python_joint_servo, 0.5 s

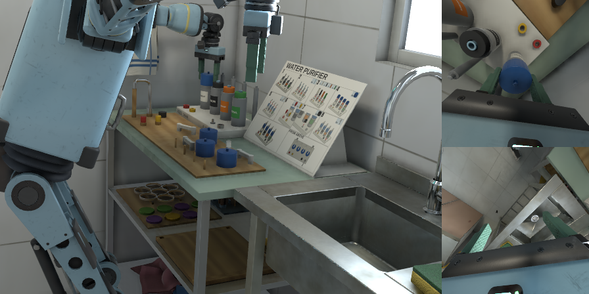R joints 10 110 27 126 -64 91 -112, 334 -370 353, -1 0 -100, 42 91 0, 110. L joints 98 63 -83 42 -92 84 -162, 490 680 150, 0 1 -100, -64 77 1, 58. Torso joints 462. Base. Camera -36 -1508 543, 25 93 -28, 97 -24 6
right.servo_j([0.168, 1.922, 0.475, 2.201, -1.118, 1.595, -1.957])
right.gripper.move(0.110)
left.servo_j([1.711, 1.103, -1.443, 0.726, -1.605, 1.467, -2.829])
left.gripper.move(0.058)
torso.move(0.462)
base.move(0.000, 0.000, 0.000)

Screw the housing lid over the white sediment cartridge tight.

left.servo_j([1.709, 1.106, -1.441, 0.733, -1.604, 1.462, -2.803])
left.gripper.move(0.076)
